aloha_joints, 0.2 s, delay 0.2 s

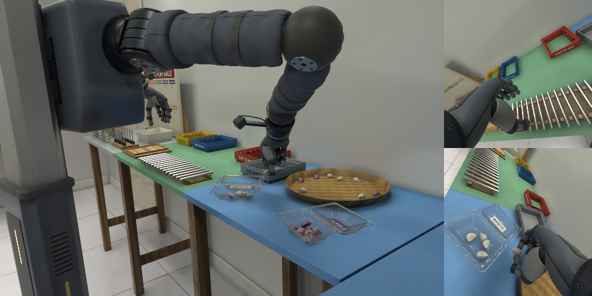R joints 64 84 -97 124 67 -28 1, 392 -285 60, 0 0 -100, 72 70 0, 5, tips 17 32 107, 18 59 107, 6 44 63, -10 42 57, -22 41 52. L joints 80 69 -88 142 45 -78 78, 420 220 185, 0 0 -100, -100 0 0, 60, tips 15 -10 124, 21 -84 125, 4 -84 125, -12 -85 122, -27 -87 109. Torso joints 698. Camera -387 -807 352, 73 65 -22, 66 -75 -5
[1.390, 1.200, -1.543, 2.472, 0.792, -1.365, 1.356, 0.62, 0.015, -0.010, 0.124, 0.021, -0.084, 0.125, 0.004, -0.084, 0.125, -0.012, -0.085, 0.122, -0.027, -0.087, 0.109, 1.114, 1.466, -1.687, 2.160, 1.171, -0.489, 0.022, 0.05, 0.017, 0.032, 0.107, 0.018, 0.059, 0.107, 0.006, 0.044, 0.063, -0.010, 0.042, 0.057, -0.022, 0.041, 0.052, 0.698]

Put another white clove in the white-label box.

[1.393, 1.200, -1.541, 2.471, 0.797, -1.366, 1.353, 0.62, 0.015, -0.009, 0.124, 0.021, -0.085, 0.125, 0.004, -0.084, 0.125, -0.012, -0.085, 0.122, -0.027, -0.087, 0.109, 1.245, 1.408, -1.819, 2.181, 1.437, -0.529, -0.410, 0.00, 0.017, 0.036, 0.104, 0.018, 0.056, 0.107, 0.006, 0.044, 0.063, -0.011, 0.042, 0.057, -0.022, 0.041, 0.051, 0.697]
